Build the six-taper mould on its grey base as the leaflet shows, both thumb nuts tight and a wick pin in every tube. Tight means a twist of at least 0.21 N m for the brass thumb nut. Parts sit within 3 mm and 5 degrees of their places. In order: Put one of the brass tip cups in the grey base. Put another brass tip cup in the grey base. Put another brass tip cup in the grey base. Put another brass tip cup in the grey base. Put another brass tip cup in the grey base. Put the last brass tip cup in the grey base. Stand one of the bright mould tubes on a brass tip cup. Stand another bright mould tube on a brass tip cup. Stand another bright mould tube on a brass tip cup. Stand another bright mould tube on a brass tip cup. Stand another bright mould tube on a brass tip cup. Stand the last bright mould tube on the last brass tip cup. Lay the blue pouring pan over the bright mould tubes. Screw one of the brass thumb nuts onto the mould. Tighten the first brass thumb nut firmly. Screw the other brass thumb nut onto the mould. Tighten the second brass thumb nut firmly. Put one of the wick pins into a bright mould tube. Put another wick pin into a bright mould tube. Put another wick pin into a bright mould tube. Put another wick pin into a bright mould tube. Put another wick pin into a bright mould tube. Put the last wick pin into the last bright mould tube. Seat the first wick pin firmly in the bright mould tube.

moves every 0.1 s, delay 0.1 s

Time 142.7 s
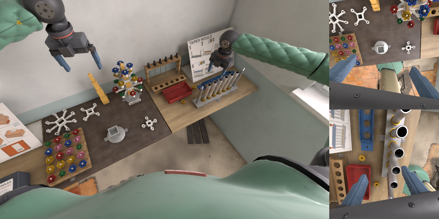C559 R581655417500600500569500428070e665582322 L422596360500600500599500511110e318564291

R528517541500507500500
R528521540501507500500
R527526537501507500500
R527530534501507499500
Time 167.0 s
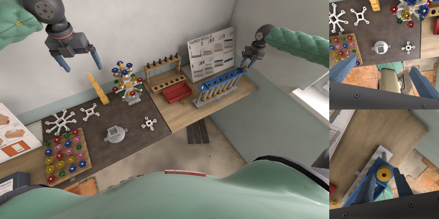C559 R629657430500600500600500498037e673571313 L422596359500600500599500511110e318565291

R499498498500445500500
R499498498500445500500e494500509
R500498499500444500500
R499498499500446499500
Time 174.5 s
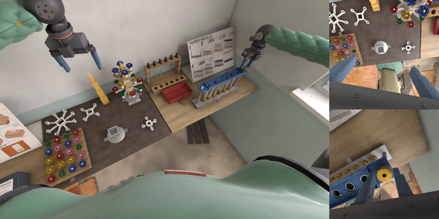C559 R629658429500600500587500549037e673571313 L422596359500600500599500511110e318565291

R499498498500445499500
R499497499500444500500
R499498499500444500500
R499498499500444500500e494501509
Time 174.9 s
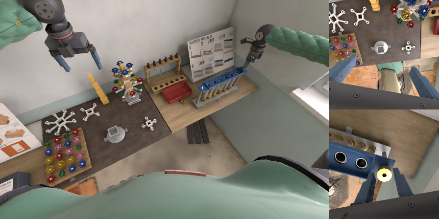C559 R629658430500600500524500597037e673570313 L422596359500600500599500511110e318565291

R499498499500444500500
R499498499500444499500
R499498499500444499500
R499498499500445500500e495500508
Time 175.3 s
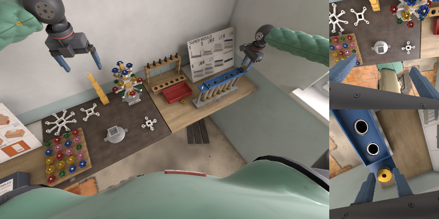C559 R629658430501600500446500584037e673570314 L422596359500600500599500511110e318565291

R499498498500444500500
R500497499500444500500
R499498498500447500500
R499498498500457500500e495501507
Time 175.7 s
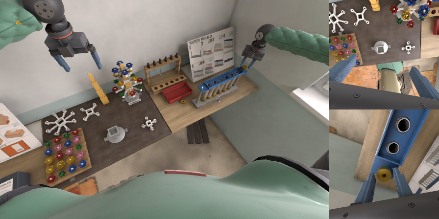C559 R629657430500600500405500530037e673569314 L422596359500600500599500511110e318565291

R499498499500468500500
R499497499500482500500
hold
hold
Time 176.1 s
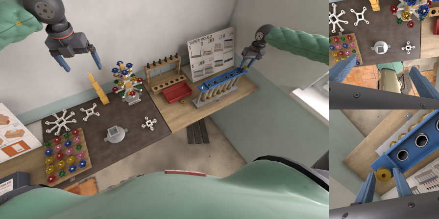C559 R629658429500600500400500500037e673569314 L422596359500600500599500511110e318565291

hold
R500498499500500500463
hold
R499498499
hold
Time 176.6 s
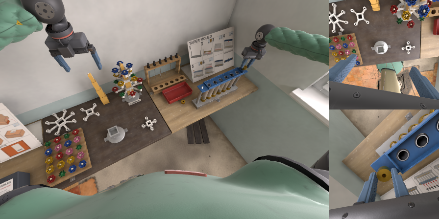C559 R629658430500600500400500500029e673569314 L422596359500600500599500511110e318565291

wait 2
R499498499501507500500
R499498499501520500500
R499498499500535500500
R499498499500547500500e494503508
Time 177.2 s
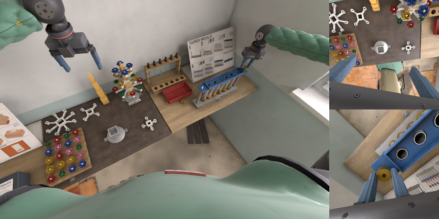C559 R629658430500600500404500526029e673569314 L422596359500600500599500511110e318565291

R499498499500554500500
R499498499500555500500
R499498498501556500500e495504507
R499498498501556500500
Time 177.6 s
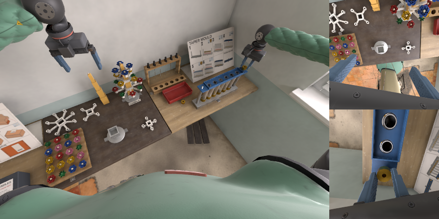C559 R629658430500600500442500581029e673569314 L422596359500600500599500511110e318565291

R499498498500557500500
R499498498500557500500
R499498499500557500500e494504508
R499498498500555500500
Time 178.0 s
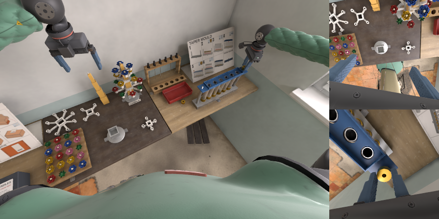C559 R629658429500600500519500598029e673570313 L422596359500600500599500511110e318565291

R499498498500556500500
R499498498500555500500
R499498498501556500500e495504507
R499498498501557500500
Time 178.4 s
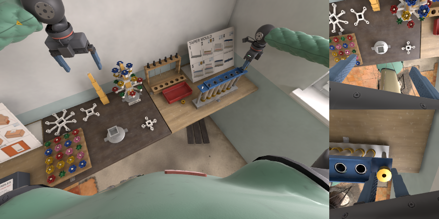C559 R629658429500600500584500554029e673571313 L422596359500600500599500511110e318565291

R499498498500556500500
R499498498500555500500
R499498498500556500500e494504508
R499498498500556500500
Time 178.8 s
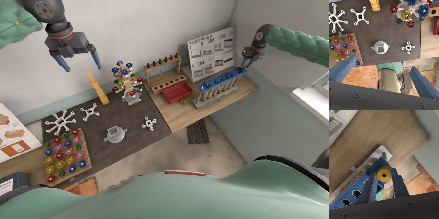C559 R629658430500600500594500466029e673572313 L422596359500600500599500511110e318565291

R499498498500556500500
R499498498500557500500
R499498498500556500500e494505507
R499498498501556500500
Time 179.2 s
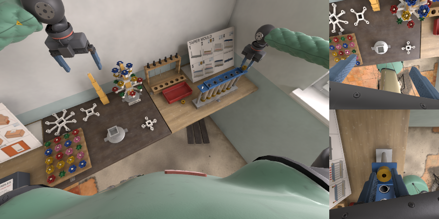C559 R629658429500600500540500408029e673573313 L422596359500600500599500511110e318565291

R499498498501556500500
R499498498501557500500e495504507
R499498498501551501500
R499498499501539500500
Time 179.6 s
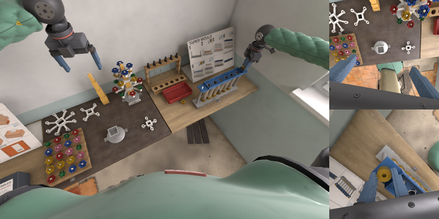C559 R629658429500600500463500407029e673573313 L422596359500600500599500511110e318565291

R499498498500525500500
R499498499500511500500
hold
hold
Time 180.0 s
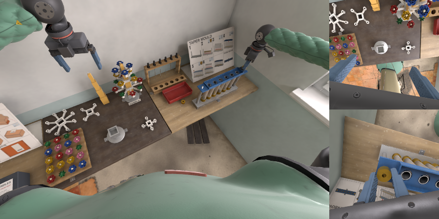C559 R629658430500600500443500418029e673574313 L422596359500600500599500511110e318565291

R499498498500500500510
R499498498500498500508
R499498498500486500500
R499498499500472500500
R499498499500459500500
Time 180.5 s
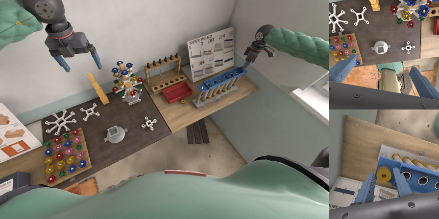C559 R629658429500600500460500408037e673574313 L422596359500600500599500511110e318565291

R499498499500449500500e494500509
R499498499500446500500
R499497499500444500500
R499498498500444500500
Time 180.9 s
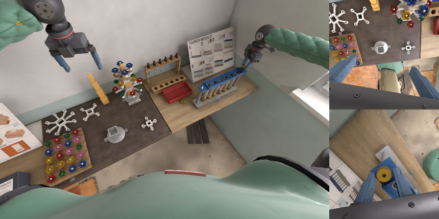C559 R629658430500600500525500403037e673573313 L422596359500600500599500511110e318565291

R499498498500444500500e495501508
R499498499500444500500
R499498499500445499500
R499498499500444500500e494501509
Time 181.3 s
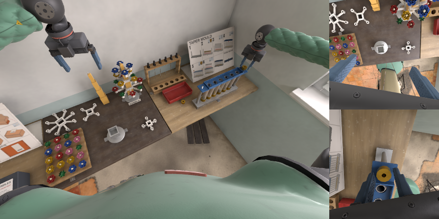C559 R629658430500600500588500452037e673572313 L422596359500600500599500511110e318565291

R499498498500444500500
R500497499500444500500
R499498498500444500500e495501508
R499498498500445500500
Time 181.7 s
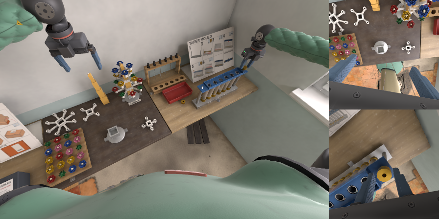C559 R629658430500600500595500531037e673571314 L422596359500600500599500511110e318565291

R499498499500444500500
R499498499500445500500
R499498499501444500500e494500510
R499497499501444499500
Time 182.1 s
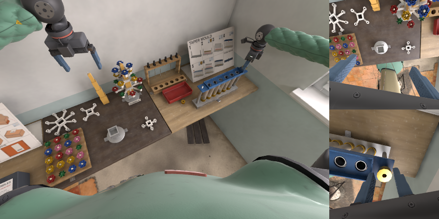C559 R629658430500600500544501590037e673570314 L422596359500600500599500511110e318564291

R500497499500444499500
R499499498500445500500
R499498498500444500500e495501508
R499498498500444500500
